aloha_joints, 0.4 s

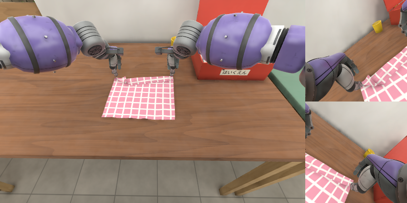R joints 123 25 -102 77 -125 55 -115, 693 -78 58, 6 0 -100, 100 3 6, 26, tips 15 26 124, 21 67 126, 4 68 125, -12 68 122. L joints 122 35 -102 79 58 -49 56, 695 154 56, 7 -1 -100, -100 6 -7, 26, tips 15 -26 124, 21 -67 125, 4 -67 125, -13 -68 121. Torso joints 329. Base. Head 0 49. Camera 191 0 426, 66 0 -75, 0 -100 0
[2.134, 0.614, -1.779, 1.379, 1.008, -0.863, 0.986, 0.27, 0.015, -0.026, 0.124, 0.021, -0.067, 0.125, 0.004, -0.067, 0.125, -0.013, -0.068, 0.121, 2.140, 0.437, -1.783, 1.337, -2.175, 0.960, -2.008, 0.27, 0.015, 0.026, 0.124, 0.021, 0.067, 0.126, 0.004, 0.068, 0.125, -0.012, 0.068, 0.122, 0.329, 0.000, 0.000, 0.000, 0.001, 0.850]

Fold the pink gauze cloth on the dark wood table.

[2.153, 0.698, -1.789, 1.559, 0.977, -0.938, 1.071, 0.27, 0.015, -0.026, 0.124, 0.021, -0.068, 0.125, 0.004, -0.067, 0.125, -0.013, -0.068, 0.121, 2.156, 0.485, -1.788, 1.518, -2.204, 1.074, -1.874, 0.27, 0.015, 0.027, 0.124, 0.021, 0.067, 0.126, 0.004, 0.068, 0.125, -0.012, 0.068, 0.121, 0.329, 0.000, 0.000, 0.000, 0.001, 0.850]
